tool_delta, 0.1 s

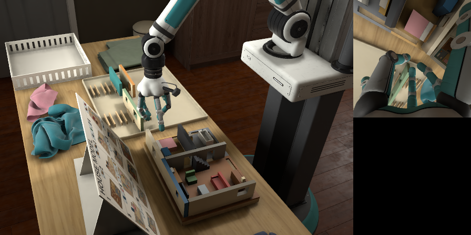R -56 752 1015, 1 99 -14, -100 1 2, 24, tips 0 -20 147, 112 -36 130, 12 16 146, -11 16 147, -112 -37 129. Base. Camera 867, 2 60 80, 100 -3 0

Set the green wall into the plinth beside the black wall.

R449536493502503477501i500500500m500500500r500501500l500500500 B500500500
